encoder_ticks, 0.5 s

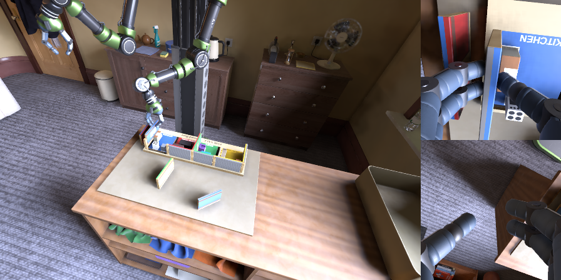R joints 21 17 124 -22 -105 -158, 490 -423 453, 0 0 -100, -56 83 0, 30, tips 0 -24 146, 12 23 146, -12 23 147. L joints -36 13 70 -29 -103 -52, 458 0 115, 4 -9 -100, -4 100 -9, 7, tips 0 12 145, 12 -12 146, -12 -12 146. Torso joints 820. Base. Camera 1223 496 825, -72 -15 -68, -28 96 8
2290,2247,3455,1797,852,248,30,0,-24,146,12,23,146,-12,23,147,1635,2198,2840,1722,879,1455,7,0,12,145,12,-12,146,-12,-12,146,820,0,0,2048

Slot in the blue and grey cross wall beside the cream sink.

2290,2247,3454,1797,852,248,29,0,-24,146,12,23,146,-12,22,147,1635,2216,2799,1721,888,1469,0,0,2,141,12,-3,143,-12,-3,143,820,0,0,2048
